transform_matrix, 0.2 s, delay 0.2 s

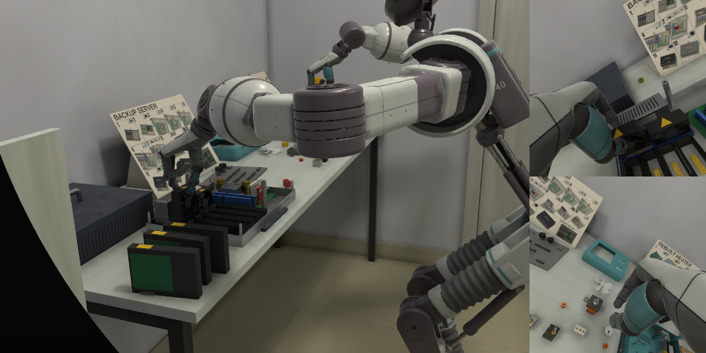R 586 -461 1011, 0 0 -100, 100 0 0, 2, tips 21 42 153, 24 74 155, 9 54 93. L 693 388 900, 5 -1 -100, -100 -8 -5, 7, tips 21 -39 152, 24 -77 154, 9 -56 79. Base. Camera -33 1528 1325, 38 -88 -29, -92 -39 -4
right matrix: 0.004 1.000 -0.004 0.586 1.000 -0.004 0.003 -0.461 0.003 -0.004 -1.000 1.011; gripper: 0.002; thumb: 0.021 0.042 0.153; index: 0.024 0.074 0.155; middle: 0.009 0.054 0.093
left matrix: 0.083 -0.995 0.048 0.693 -0.996 -0.084 -0.006 0.388 0.010 -0.047 -0.999 0.900; gripper: 0.007; thumb: 0.021 -0.039 0.152; index: 0.024 -0.077 0.154; middle: 0.009 -0.056 0.079
base: 0.000 0.000 0.000

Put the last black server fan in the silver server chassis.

right index: 0.023 0.074 0.155
left matrix: 0.092 -0.994 0.053 0.692 -0.996 -0.092 0.001 0.390 0.004 -0.053 -0.999 0.893; gripper: 0.000; thumb: 0.026 -0.071 0.140; index: 0.029 -0.046 0.141; middle: 0.009 -0.055 0.080
